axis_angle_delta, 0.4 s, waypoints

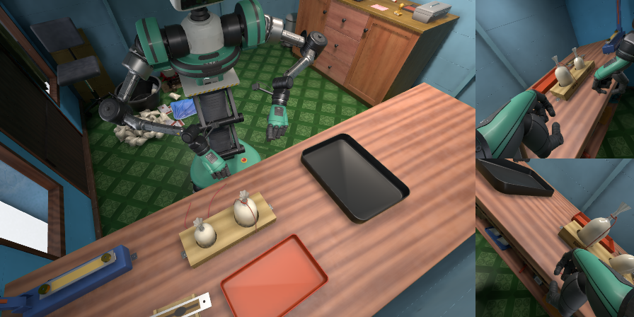R 484 -85 28, -3 8 -100, 89 45 1, 4, tips 18 33 107, 18 61 108, 6 44 74, -10 40 66, -21 39 59. L 468 125 142, 16 -28 -95, -91 33 -25, 4, tips 18 -33 107, 18 -61 108, 6 -43 74, -10 -40 66, -21 -39 59. Base. Camera 1000 -140 796, -59 15 -80, 31 95 -5

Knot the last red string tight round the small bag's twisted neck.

right position: 0.0 0.0 0.0; gripper: 0.4; thumb: 0.0 -0.1 -0.1; index: 0.0 0.0 0.0; middle: -0.1 0.0 0.0; ring: 0.0 0.0 -0.1; little: 0.0 0.0 0.0
left position: 0.0 0.0 0.0; rotation: 0.52 -0.85 -0.06 0.2; gripper: 0.4; index: 0.0 0.0 0.0; middle: 0.0 0.0 0.1; ring: 0.0 0.0 0.0; little: 0.0 0.0 0.0
base: 1.6 -5.3 3.7
